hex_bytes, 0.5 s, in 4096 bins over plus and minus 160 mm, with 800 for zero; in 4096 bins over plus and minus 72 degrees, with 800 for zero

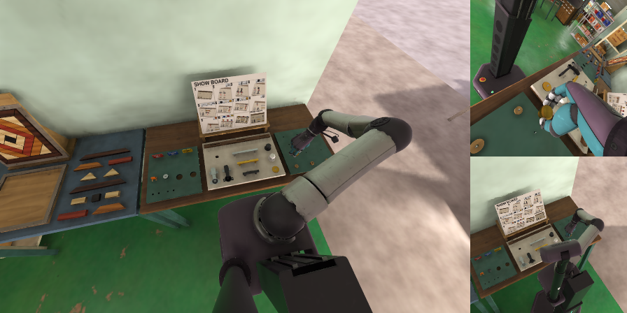R 343 776 467, 1 100 0, -85 1 -52, 25, tips 15 26 124, 23 65 125, 6 65 125, -10 43 56, -22 42 51. Base. Head -12 60. Camera 1752, 0 87 50, 100 0 0

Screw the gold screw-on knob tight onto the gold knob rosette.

788AE180B7FB7F7373E65800800800800800800800800800800800800800800800800800800800800
